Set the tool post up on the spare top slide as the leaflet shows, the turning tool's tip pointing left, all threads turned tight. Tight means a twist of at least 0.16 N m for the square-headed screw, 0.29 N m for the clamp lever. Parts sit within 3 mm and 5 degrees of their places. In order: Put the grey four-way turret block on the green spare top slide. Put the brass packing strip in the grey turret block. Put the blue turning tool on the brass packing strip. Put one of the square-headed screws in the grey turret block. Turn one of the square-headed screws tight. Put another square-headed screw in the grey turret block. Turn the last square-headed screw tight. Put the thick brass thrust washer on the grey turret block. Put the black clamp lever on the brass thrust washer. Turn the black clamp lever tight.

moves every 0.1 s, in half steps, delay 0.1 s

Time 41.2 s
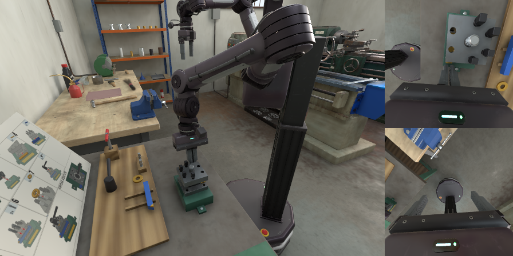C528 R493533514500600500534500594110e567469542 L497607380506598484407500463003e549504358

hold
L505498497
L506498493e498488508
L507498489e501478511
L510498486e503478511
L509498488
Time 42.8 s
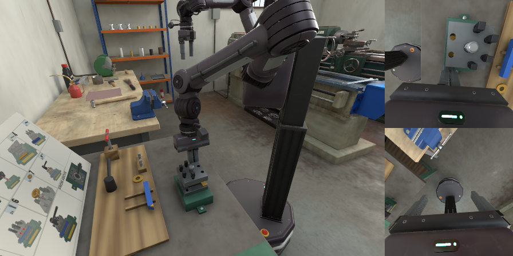C528 R493533514500600500534500594110e567469542 L498606378506598484407500463003e551499360

L502428499500502500500e528462520
L499422496501516498500e526458526
L492432490503534495500
L480458480506556491500
L472486472509576490500
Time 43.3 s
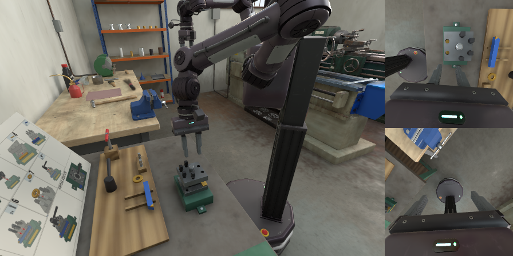C528 R493533514500600500534500594110e567469542 L497589376506599485402503481033e557490366

L472498467509584490500
L471498469509586490500
L473498470508586492500
L473498470508588494500
L473496470506588493500
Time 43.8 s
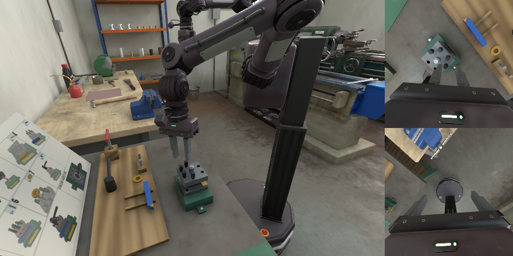C528 R493533514500600500534500594110e567469542 L489589368505599489415510552033e554488368

L471496469506588493500
L469498469507588496500
L471500469507588496500
L473498470507588496500e471502507
L473496470507588498500e474510497
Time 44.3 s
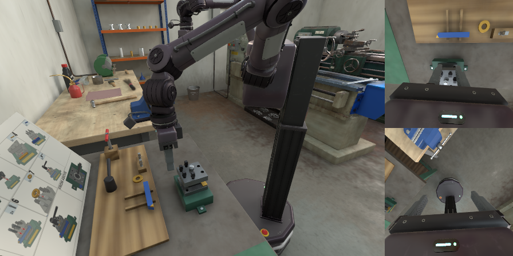C528 R493533514500600500534500594110e567469542 L479588358503600493492507599033e546486372

L471498469506588500500e470506504
L471498469504588499500e463498515
L472498472504588499500
L472500472504586499500
L474516472504578501500
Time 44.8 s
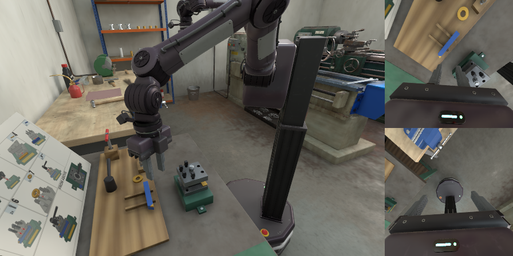C528 R493533514500600500534500594110e567469542 L470588350501600498569501572033e537485375

L479534478504566501500
L487556486502544501500
L496568493501520502500
L501550498499506502500
L504524501
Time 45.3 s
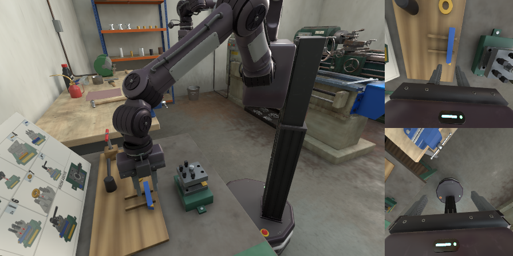C528 R493533514500600500534500594110e567469542 L466601345500600500593500536033e529491374

L503506503499500502500
hold
hold
hold
L502506501
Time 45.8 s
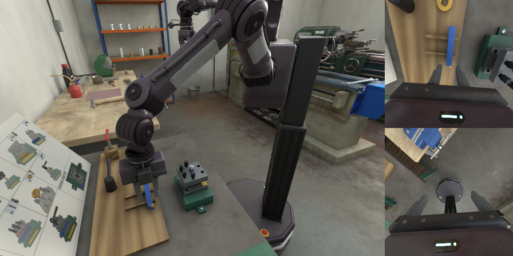C528 R493533514500600500534500594110e567469542 L466604345499600500593501536033e529493373

L501514502500502500500
L501528502
L502538501500500500500
L504536501
L504524501
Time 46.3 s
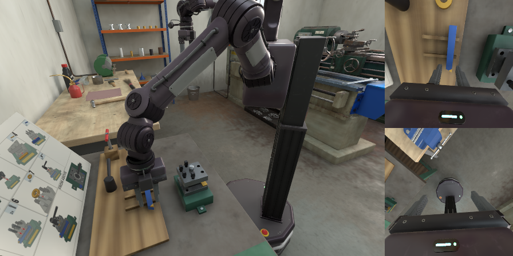C528 R493533514500600500534500594110e567469542 L466612345500600500594500535033e526497371

L504510501
hold
hold
L501496502500500500466
hold
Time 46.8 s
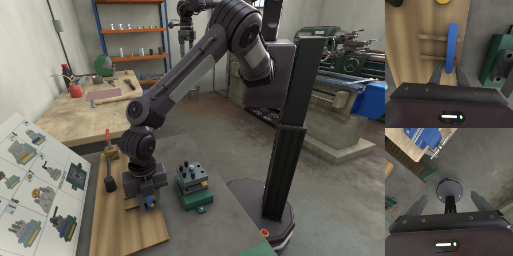C528 R493533514500600500534500594110e567469542 L466614345500600500594500535033e525498370

L502498501
hold
hold
hold
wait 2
L504486501
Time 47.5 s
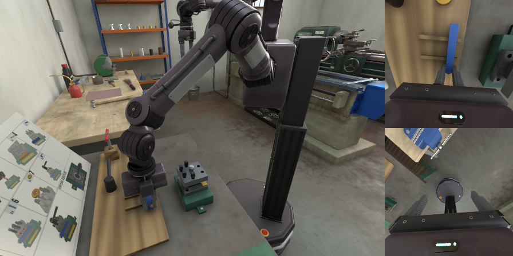C528 R493533514500600500534500594110e567469542 L465614345500600500594500535015e525498370

L504470501
L505440503
L515414506
L544402512
L576408516500498500500e580446511
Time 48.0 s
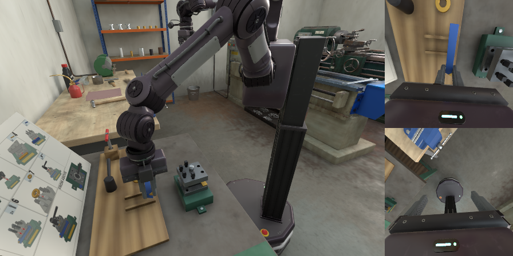C528 R493533514501600500534500594110e567469542 L468600346500600500594500535015e530491373

L601436523500496500500e607470487
L617466525e622498471
L625488528502496499500e627518468
L623498529e626534472
L611506528501498498500e613544479
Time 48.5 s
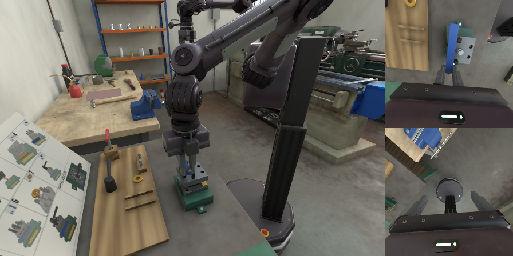C528 R493533514500600500534500594110e567469542 L501588353499600500592501538015e569486369

L595516526501498498500e594554482
L562542517501498498500e552554475
L529568508e507540473
L510568503e485526477
L504550501
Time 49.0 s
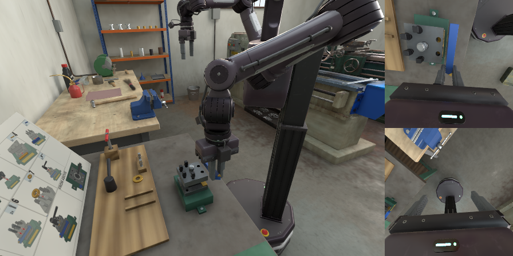C528 R493533514500600500534500594110e566469541 L515601356500600500592500539015e581498364

L503524503
hold
hold
L502496501
hold
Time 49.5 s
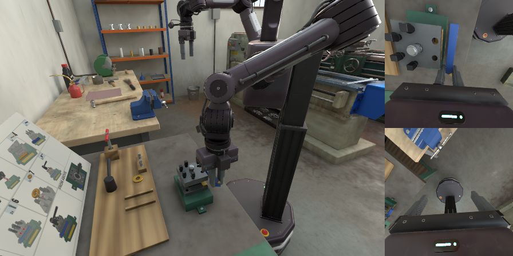C528 R493533514500600500534500594110e567469542 L515605357500600500592500539015e580499363

hold
hold
hold
hold
hold
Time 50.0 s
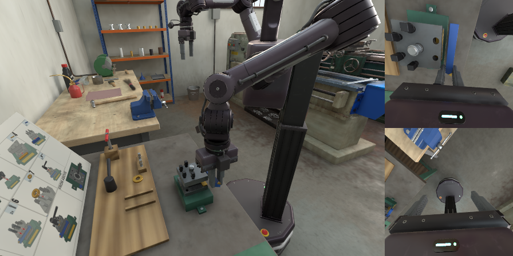C528 R493533514500600500534500594110e567469542 L515605357500600500592500539015e580499363

L498498499
L492498498
L487498494
L481498493
L479498492
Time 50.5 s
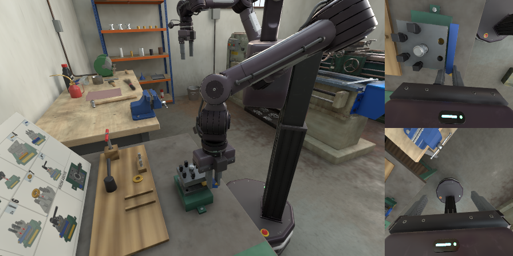C528 R493533514500600500534500594110e567469541 L511605355500600500592500539015e577500362

L481498495499498502500
L486500496
L496502499
L500500500
L502500501500500500511
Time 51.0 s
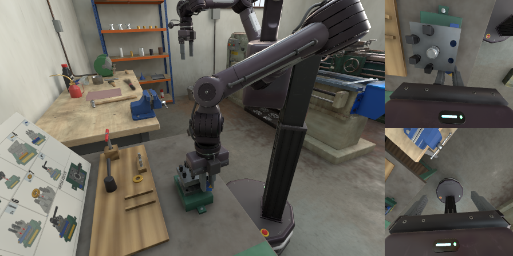C528 R493533514500600500534500594110e567469542 L508606354500600500592500540015e574501360

hold
hold
hold
hold
hold
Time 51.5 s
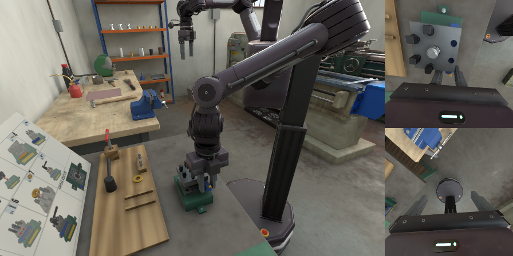C528 R493533514500600500534500594110e567469541 L508606354500600500592500540026e574501360

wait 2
L502486501
L502470501
L503444503
L501422504500498500500
L489430511500490500500e502490507
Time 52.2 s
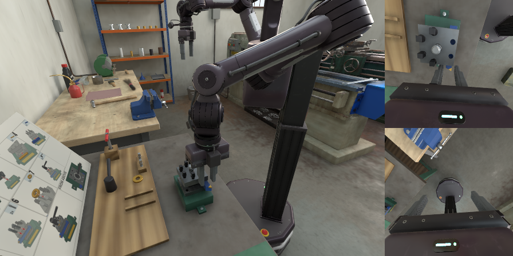C528 R493533514500600500534500594110e567469542 L508595354500600500591500540026e577497363

L470454521500476500500
L438478537500454500500
L413492553500436500500e412506482
L400498562500428500500e393492496
L397500566502424501500e388490507
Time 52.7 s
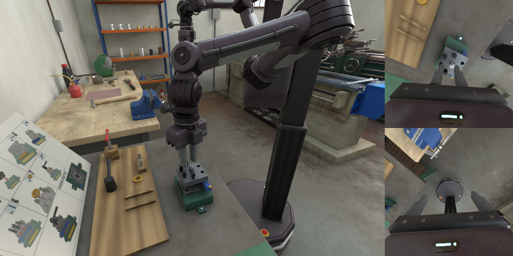C528 R493533514500600500534500594110e567469541 L492588363500600499568500573026e567498361

L401498567499422502500e390496516
L404498565499424502500e393514514
L407498560499430502500e397528514
L414498551499434502500e406520524
L420502549501438502500e417494546
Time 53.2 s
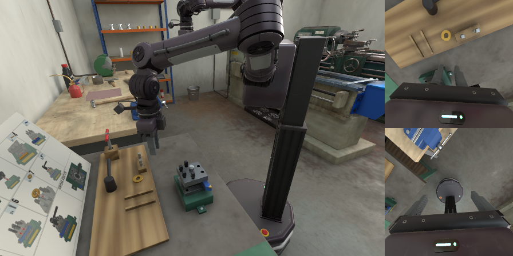C528 R493533514500600500534500594110e567469542 L462589382501600499498501600026e532500366

L427508549501444502500e425486554
L443520541499458502500e435502542
L471544523499478502500
L490548508499492502500
L500530500
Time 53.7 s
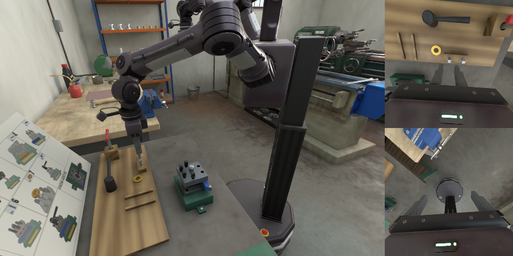C528 R493533514500600500534500594110e567469542 L448598390501600500465501594026e518501374

L502510501
hold
hold
L504498501
hold
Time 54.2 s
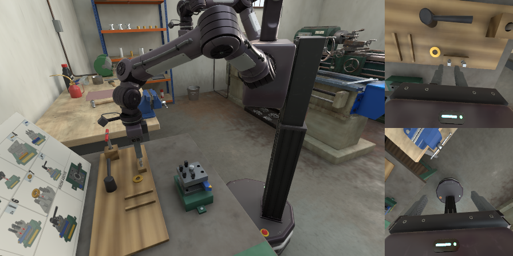C528 R493533514500600500534500594110e567469542 L448599390500600500466501594026e517502374

hold
hold
L501504502500492500500
L501512502502486501500
L501526502501490502500
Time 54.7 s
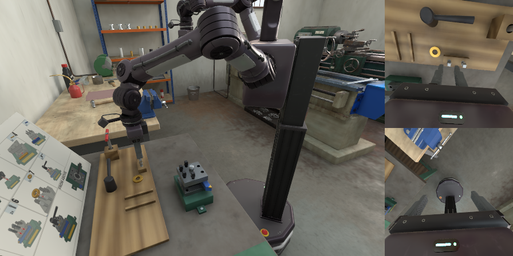C528 R493533514500600500534500594110e567469542 L448601390500600500461500592026e517503373

L502536501499494502500
L502528501
L502512501
L504502501
hold
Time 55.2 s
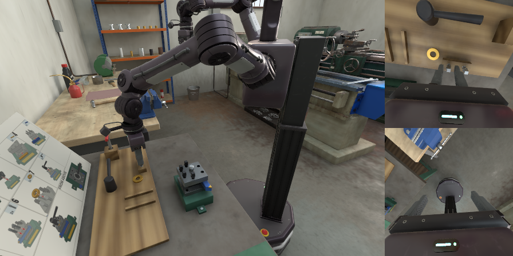C528 R493533514500600500534500594110e567469542 L448607390500600500458500591026e515506373

hold
L504498501500500500473
hold
hold
hold
L502496501
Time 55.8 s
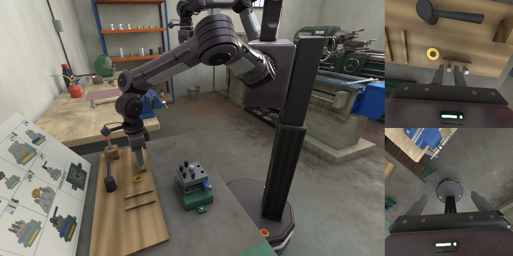C528 R493533514500600500534500594110e567469542 L448607390500600500458500591010e516506373

hold
hold
hold
L504486501
L504470501
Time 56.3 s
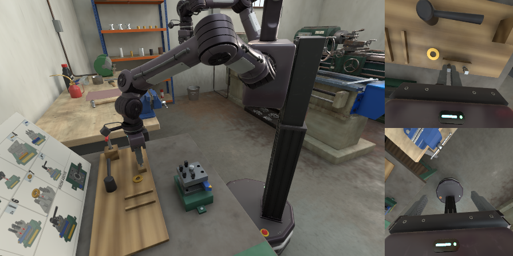C528 R493533514500600500534500594110e567469542 L448607390500600500458500591009e515506373

L506442500500498500500
L514416495500490500500
L535404487500470500500e540460496
L556406476498448499500e561446498
L576428465499428498500e575452491
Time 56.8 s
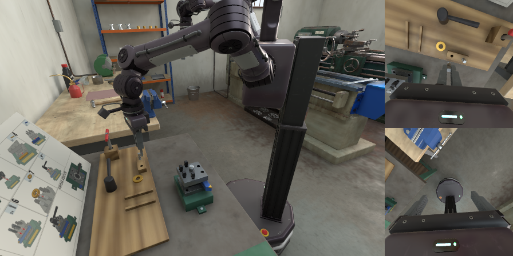C528 R493533514501600500534500594110e567469542 L453588388499600500444499583009e523499371

L588454458501416498500e581464485
L593480457501412498500e585472486
L593494455501412498500e583488483
L593498457501412498500e582504479
L591498456498412499500e582510481
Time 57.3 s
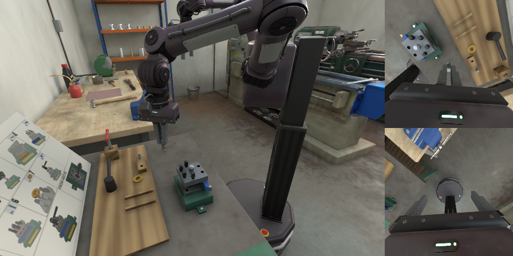C528 R493533514500600500534500594110e567469542 L479579375499600501400499508009e553491365

L591500456498412499500e582510489
L590500458501414498500e582508497
L585498463501420498500
L573500466500428500500
L550516476500452500500
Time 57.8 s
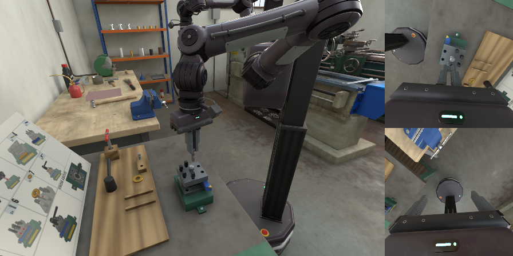C528 R493533514500600500534500594110e567469542 L500579364499600500420500440009e572493365

L525530490501476498500
L511528497499490498500
L504518501
L501506502
hold
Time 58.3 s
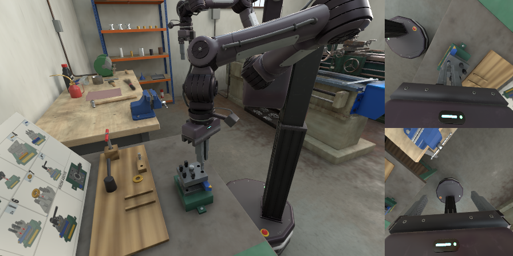C528 R493533514501600500534500594110e567469541 L505586362500600500432500426009e577496364

hold
hold
hold
hold
L502502501
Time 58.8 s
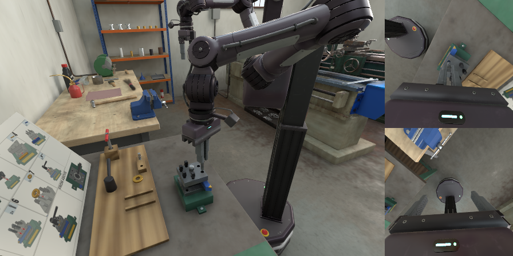C528 R493533514500600500534500594110e567469541 L505586362500600500432500427009e577496364

L504506501
L504508501
L504508501
L502508501
L502510501
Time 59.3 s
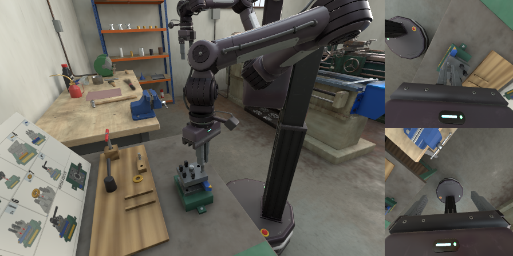C528 R493533514500600500534500594110e567469541 L505588362500600500432500427009e577496364

L502510501
L504510501499500502500
L504510501
L504506501
L502504501
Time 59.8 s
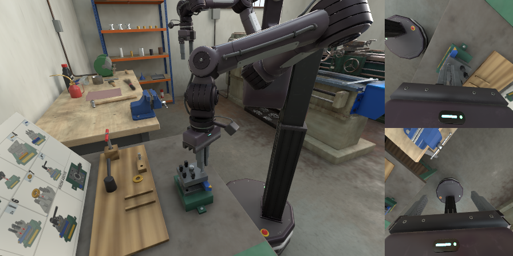C528 R493533514500600500534500594110e567469541 L505591362499600500432500427009e577497363

L504498501
hold
hold
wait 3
L504498501500518500500
L504498501500542500500
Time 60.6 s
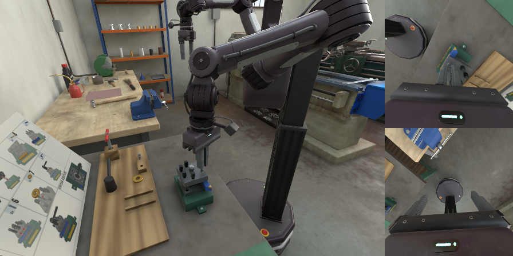C528 R493533514500600500534500594110e567469542 L505591362499600500431499428009e577497363

L502498501500574500500
L502498501498602499500e491494502
L502498501498614499500e493502496
L502498501500616500500
L502498501500616500500e497504497
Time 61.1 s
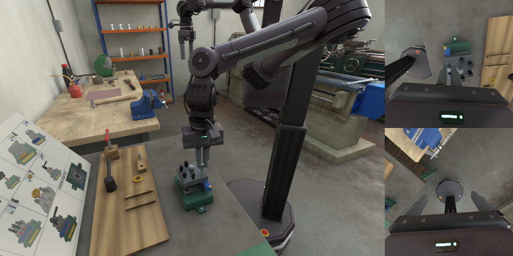C528 R493533514500600500534500594110e567469542 L505591362500600500400500506009e575495364

L502498501500616500500
L502498501500616500500e497502497
L502498501499616502500e500508494
L502498501499616502500
L504498501499616502500e496498501
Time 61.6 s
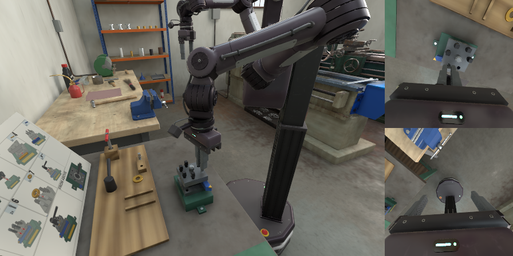C528 R493533514500600500534500594110e567469541 L504591362500600500461500592009e575495364

L504498501499618502500e497504497
L504498501500618500500
L504498501499616502500e496504499
L504498501499616502500e499508496
L504498501500616500500e496502499
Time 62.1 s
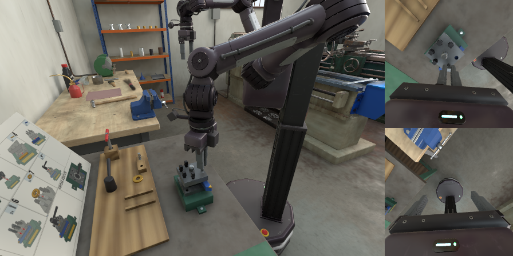C528 R493533514500600500534500594110e567469542 L505591362500600500567500574009e576495364

L504498501498610499500e497504497
L504498501500584500500
L504498501500554500510
L504498501500528500508
hold
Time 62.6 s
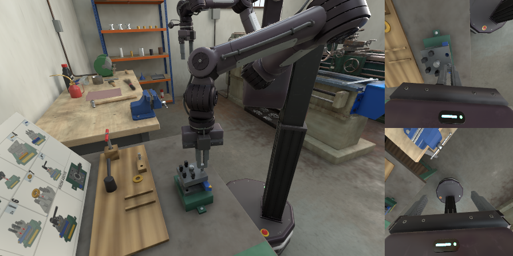C528 R493533514500600500534500594110e567469541 L505592362500600500600500505009e575495364

hold
L502498501499494502500
L502498501499462502500
L502498501500428500500
L502500501501404498500e498524483
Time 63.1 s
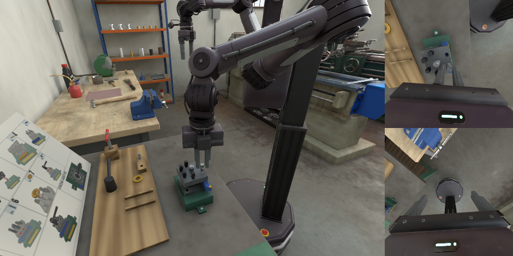C528 R493533514500600500534500594110e567469541 L505591362499600500597501524017e576496363

L502500501500390500500
L502498501500384500500
L503498503500384500500
L503498503500384500500e497506495
L502498501500384500500
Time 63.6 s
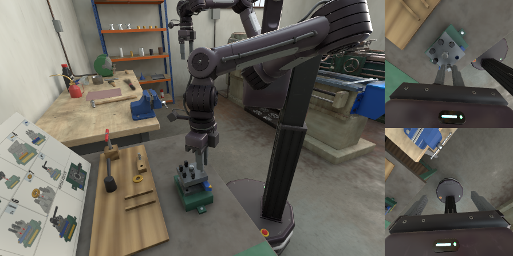C528 R493533514500600500534500594110e567469542 L505592362500600500526500597017e577501361

L502498501500384500500
L504498501500384500500e495492505
L504498501500384500500
L504498501500384500500
L501498502500382500500e494498498
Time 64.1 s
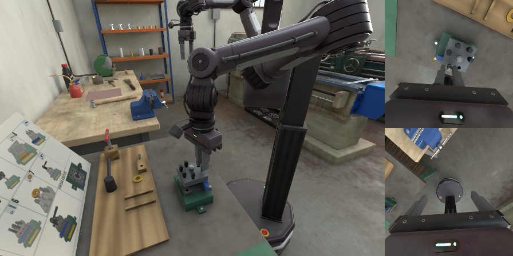C528 R493533514500600500534500594110e567469541 L505592362500600500432500573017e577501361

L502498501500382500500
L502498501500384500500
L502498501500384500500e495494503
L504498501500384500500
L503498503500384500500
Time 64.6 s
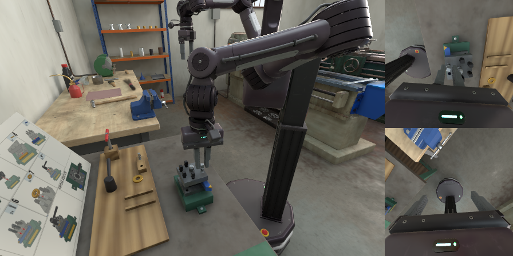C528 R493533514500600500534500594110e567469542 L505592362499600500405500470017e577501361

L501498502500384500500e494498500
L502498501500386500500e493488504
L504498501500396500500
L504498501502414501483
L502498501502450501500
